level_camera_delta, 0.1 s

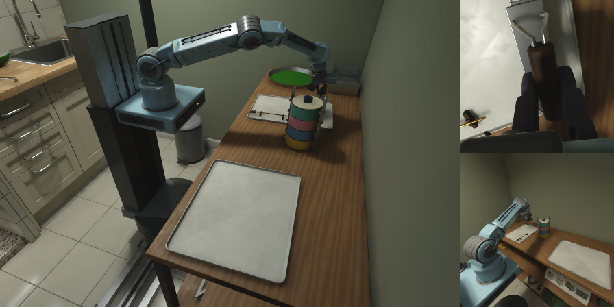R 419 540 1171, 27 96 13, 91 -21 -36, 19. Camera 659, 0 61 79, 100 0 0

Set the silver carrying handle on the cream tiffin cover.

R495470488500519500481
